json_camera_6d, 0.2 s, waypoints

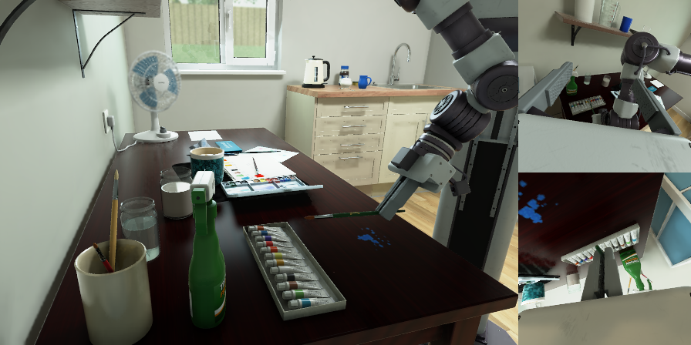R 219 84 612, -59 80 9, 14 21 -97, 3. L 389 -266 397, -95 -4 30, 29 -31 90, 104. Camera 371, 1 -95 -32
{"right": {"position": [0.219, 0.084, 0.612], "rotation": [0.796, 0.558, 0.234, 0.140, 0.206, -0.968], "gripper": 0.003}, "left": {"position": [0.389, -0.266, 0.397], "rotation": [-0.056, -0.950, -0.308, 0.293, -0.310, 0.904], "gripper": 0.104}}

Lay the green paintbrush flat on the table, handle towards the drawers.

{"right": {"position": [0.251, 0.122, 0.624], "rotation": [0.778, 0.505, 0.375, 0.253, 0.296, -0.921], "gripper": 0.000}, "left": {"position": [0.389, -0.266, 0.397], "rotation": [-0.056, -0.950, -0.306, 0.294, -0.309, 0.905], "gripper": 0.104}}
